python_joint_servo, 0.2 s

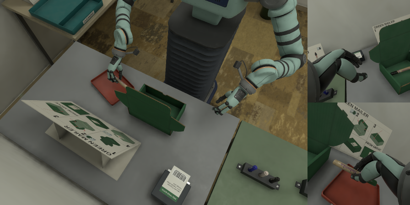R joints 13 38 -24 112 31 -70 80, 486 -222 102, 22 26 -94, 96 -24 16, 12, tips 13 25 105, 18 48 106, 3 50 105. L joints 8 41 0 127 66 -78 66, 448 241 227, 18 -49 -85, -98 -10 -15, 27, tips 12 -19 104, 18 -59 105, 3 -59 105. Torso joints 299. Base. Camera 891 225 983, -39 -24 -89, -51 86 -1
right.servo_j([0.233, 0.657, -0.422, 1.948, 0.533, -1.217, 1.391])
right.gripper.move(0.012)
right.move_thumb(0.013, 0.025, 0.105)
right.move_index(0.018, 0.048, 0.106)
right.move_middle(0.003, 0.050, 0.105)
left.servo_j([0.135, 0.721, -0.006, 2.214, 1.159, -1.355, 1.145])
left.gripper.move(0.027)
left.move_thumb(0.012, -0.019, 0.104)
left.move_index(0.018, -0.059, 0.105)
left.move_middle(0.003, -0.059, 0.105)
torso.move(0.299)
base.move(0.000, 0.000, 0.000)

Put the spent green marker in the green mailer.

right.servo_j([0.286, 0.612, -0.490, 1.993, 0.551, -1.290, 1.401])
right.gripper.move(0.000)
right.move_thumb(0.015, 0.033, 0.103)
right.move_index(0.018, 0.043, 0.104)
right.move_middle(0.003, 0.048, 0.105)
left.servo_j([0.135, 0.720, -0.007, 2.211, 1.158, -1.354, 1.143])
left.move_index(0.017, -0.059, 0.105)
left.move_middle(0.004, -0.059, 0.105)
